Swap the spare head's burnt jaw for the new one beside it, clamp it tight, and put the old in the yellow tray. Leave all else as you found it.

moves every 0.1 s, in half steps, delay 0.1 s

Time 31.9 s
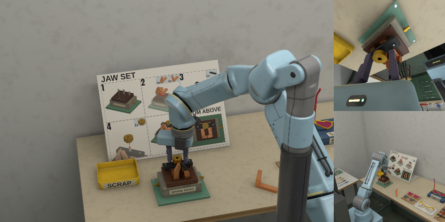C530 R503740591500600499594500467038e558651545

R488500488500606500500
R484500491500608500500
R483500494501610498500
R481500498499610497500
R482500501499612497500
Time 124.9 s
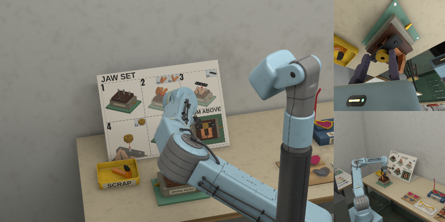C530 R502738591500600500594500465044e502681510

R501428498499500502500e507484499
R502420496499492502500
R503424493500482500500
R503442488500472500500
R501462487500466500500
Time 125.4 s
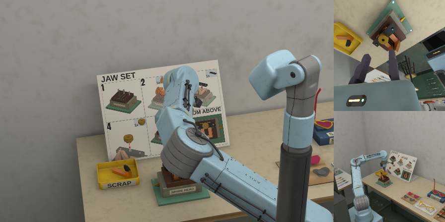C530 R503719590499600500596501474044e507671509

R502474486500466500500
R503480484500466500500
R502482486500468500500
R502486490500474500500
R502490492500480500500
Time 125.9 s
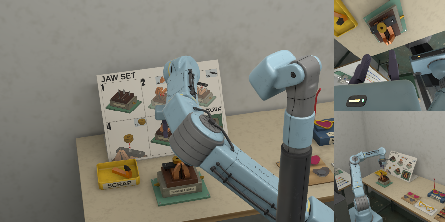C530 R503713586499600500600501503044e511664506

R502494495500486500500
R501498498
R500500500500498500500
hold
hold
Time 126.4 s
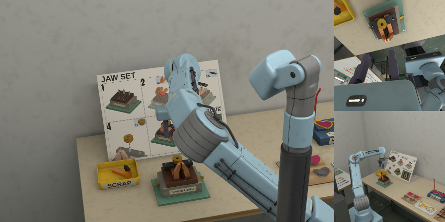C530 R504712585499600500599501514044e513661505

hold
hold
hold
hold
hold
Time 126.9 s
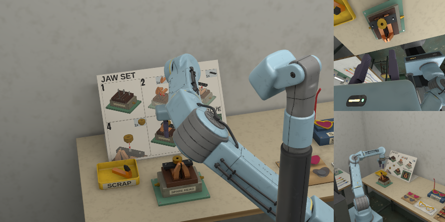C530 R504712585499600500599501514044e513661505

hold
hold
hold
hold
hold
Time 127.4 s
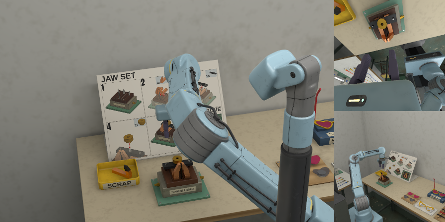C530 R504712585499600500599501514044e513661505

done
